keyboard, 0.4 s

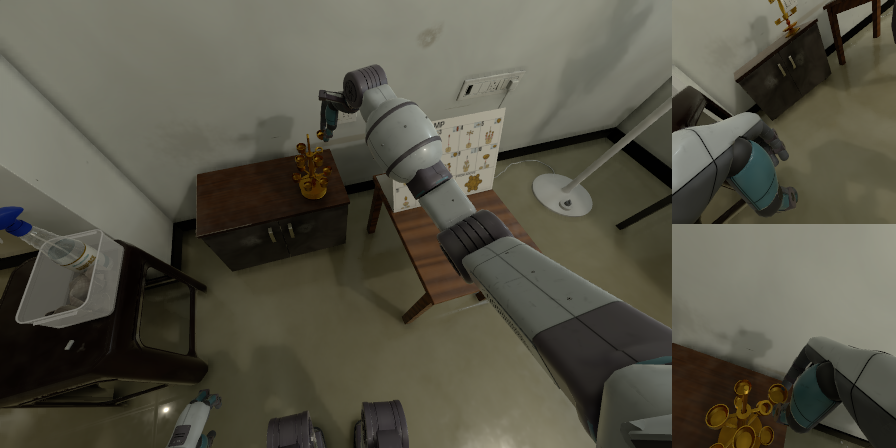R -35 553 701, -27 96 -6, -22 0 98, 11, tips 22 36 153, 23 81 154, 9 56 78. L -340 878 -87, 0 100 -1, 12 -1 -99, 45, tips 21 -25 153, 30 -91 154, 6 -91 154. Base. Head -7 58. Camera 1214, 0 85 53, 100 0 0

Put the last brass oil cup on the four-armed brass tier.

R> a8 f20 s2 j2 x11
